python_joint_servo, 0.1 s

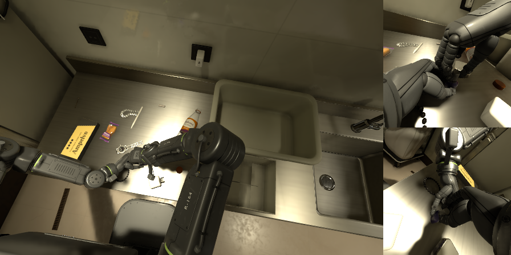R joints 101 15 -144 110 24 -5 60, 383 -1 856, 4 -3 -100, 0 100 -3, 13, tips 13 26 104, 20 51 105, 5 52 105, -8 34 55, -18 33 50. L joints 59 37 -124 111 140 48 -3, 385 2 818, 8 -81 -59, -100 -10 0, 14, tips 13 -25 105, 21 -51 106, 5 -51 105, -9 -36 47, -18 -35 43. Torso joints 776. Base. Camera 248 -212 1666, 38 2 -92, 16 -99 5
right.servo_j([1.758, 0.253, -2.521, 1.919, 0.412, -0.095, 1.046])
right.gripper.move(0.013)
right.move_thumb(0.013, 0.026, 0.104)
right.move_index(0.020, 0.051, 0.105)
right.move_middle(0.005, 0.052, 0.105)
right.move_ring(-0.008, 0.034, 0.055)
right.move_little(-0.018, 0.033, 0.050)
left.servo_j([1.036, 0.641, -2.168, 1.935, 2.439, 0.846, -0.053])
left.gripper.move(0.014)
left.move_thumb(0.013, -0.025, 0.105)
left.move_index(0.021, -0.051, 0.106)
left.move_middle(0.005, -0.051, 0.105)
left.move_ring(-0.009, -0.036, 0.047)
left.move_little(-0.018, -0.035, 0.043)
torso.move(0.776)
base.move(0.000, 0.000, 0.000)

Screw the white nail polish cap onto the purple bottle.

right.servo_j([1.759, 0.244, -2.519, 1.926, 0.413, -0.118, 1.046])
right.gripper.move(0.006)
right.move_thumb(0.013, 0.028, 0.104)
right.move_index(0.020, 0.046, 0.105)
right.move_middle(0.005, 0.047, 0.105)
right.move_little(-0.018, 0.033, 0.049)
left.gripper.move(0.000)
left.move_thumb(0.016, -0.045, 0.098)
left.move_index(0.018, -0.038, 0.101)
left.move_middle(0.005, -0.044, 0.102)
left.move_ring(-0.009, -0.035, 0.047)
